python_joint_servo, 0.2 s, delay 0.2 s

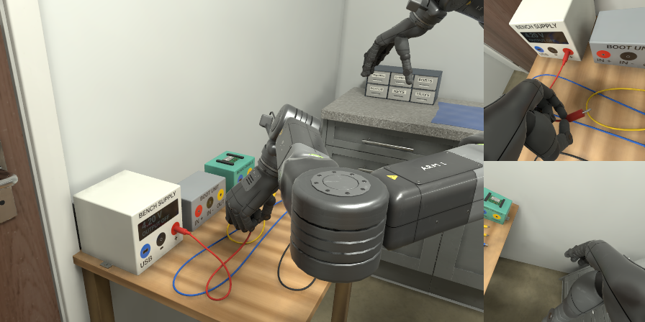R joints 127 29 -80 112 -94 98 -98, 433 -56 303, 0 0 -100, 100 0 0, 96, tips 15 -12 123, 21 106 124, 4 106 125, -13 107 122, -28 104 102. L joints 91 80 -85 123 64 -91 111, 421 386 64, 3 -26 -96, -42 -88 23, 0, tips 16 -37 107, 19 -52 108, 7 -43 69, -10 -41 61, -22 -39 56. Torso joints 208. Base. Camera -91 867 501, 69 -61 -39, -66 -75 1
right.servo_j([2.214, 0.513, -1.405, 1.955, -1.638, 1.709, -1.714])
right.gripper.move(0.096)
right.move_thumb(0.015, -0.012, 0.123)
right.move_index(0.021, 0.106, 0.124)
right.move_middle(0.004, 0.106, 0.125)
right.move_ring(-0.013, 0.107, 0.122)
right.move_little(-0.028, 0.104, 0.102)
left.servo_j([1.590, 1.396, -1.477, 2.153, 1.111, -1.590, 1.944])
left.gripper.move(0.000)
left.move_thumb(0.016, -0.037, 0.107)
left.move_index(0.019, -0.052, 0.108)
left.move_middle(0.007, -0.043, 0.069)
left.move_ring(-0.010, -0.041, 0.061)
left.move_little(-0.022, -0.039, 0.056)
torso.move(0.208)
base.move(0.000, 0.000, 0.000)

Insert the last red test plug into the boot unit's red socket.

right.servo_j([2.218, 0.512, -1.402, 1.953, -1.634, 1.712, -1.714])
left.servo_j([1.634, 1.209, -1.504, 2.001, 1.233, -1.792, 2.505])
left.move_thumb(0.018, -0.048, 0.102)
left.move_index(0.021, -0.043, 0.102)
left.move_middle(0.007, -0.044, 0.068)
left.move_ring(-0.010, -0.041, 0.060)
left.move_little(-0.021, -0.040, 0.055)
torso.move(0.206)
